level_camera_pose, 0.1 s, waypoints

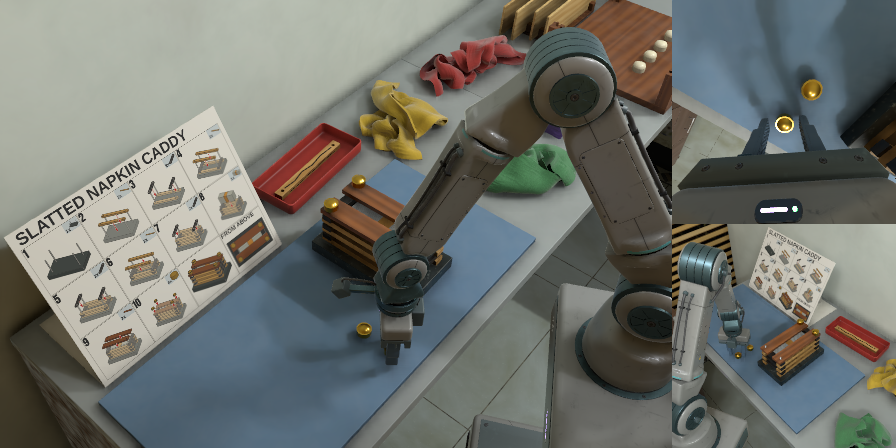R 91 1056 708, -1 100 -1, 1 1 100, 42. Base. Camera 1091, 0 73 68, 100 0 0
R523764427499600499501501600042 B500500500

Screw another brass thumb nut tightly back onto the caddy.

R523765427499600499501501600042
